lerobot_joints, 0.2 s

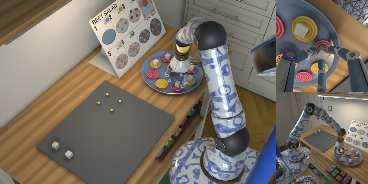R joints 23 29 -20 108 14 46 -140, 401 -274 44, 0 1 -100, 0 100 1, 30, tips 0 -22 146, 21 11 147, -20 11 147. Torso joints 520. Base. Camera -30 672 1127, 38 -55 -75, -82 -57 0
{"j1.pos": 23.1, "j2.pos": 28.8, "j3.pos": -19.8, "j4.pos": 108.3, "j5.pos": 13.7, "j6.pos": 45.7, "j7.pos": -140.4, "grip.pos": 21, "thumb_x.pos": 0.0, "thumb_y.pos": -22.2, "thumb_z.pos": 146.3, "index_x.pos": 21.1, "index_y.pos": 11.1, "index_z.pos": 146.5, "middle_x.pos": -20.3, "middle_y.pos": 11.4, "middle_z.pos": 146.7, "t1.pos": 520.0, "forward.pos": 0.0, "left.pos": 0.0, "turn_left.pos": 0.0}

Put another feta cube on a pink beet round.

{"j1.pos": 19.6, "j2.pos": 25.5, "j3.pos": -20.2, "j4.pos": 109.4, "j5.pos": 12.0, "j6.pos": 47.6, "j7.pos": -136.2, "grip.pos": 31, "thumb_x.pos": 0.0, "thumb_y.pos": -29.7, "thumb_z.pos": 146.2, "index_x.pos": 26.6, "index_y.pos": 15.1, "index_z.pos": 146.5, "middle_x.pos": -26.3, "middle_y.pos": 15.0, "middle_z.pos": 146.7, "t1.pos": 520.1, "forward.pos": 0.1, "left.pos": -0.1, "turn_left.pos": 0.0}
